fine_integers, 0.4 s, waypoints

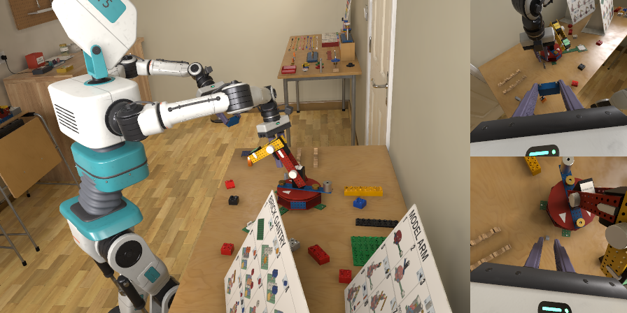R 552 -340 886, 0 -25 -97, -100 -3 1, 28. L 530 -91 1015, 0 -77 -64, -100 0 0, 53. Base. Camera -475 -1376 1607, 56 72 -42, 75 -65 -10
55226,-34021,88590,21163,-20511,2594,2816,53002,-9081,101516,17032,-17027,7928,5322,0,0,0

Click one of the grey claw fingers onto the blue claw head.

55437,-34819,83479,20154,-21453,2694,2817,53068,-9117,101539,17019,-17020,7930,4795,-1,-5,1
